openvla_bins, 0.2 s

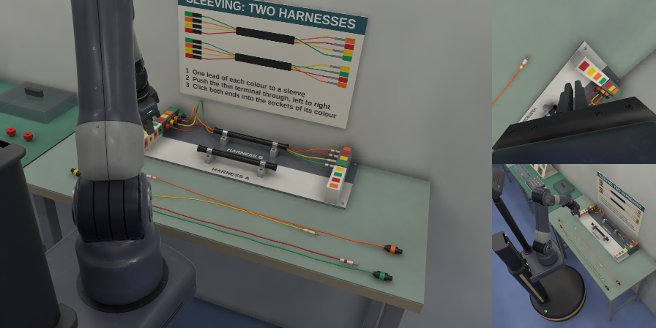R -254 -94 1193, 6 60 80, -60 -62 51, 7. Base. Camera 691, 6 -83 -55

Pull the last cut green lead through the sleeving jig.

122 141 114 117 92 87 20 128 128 128
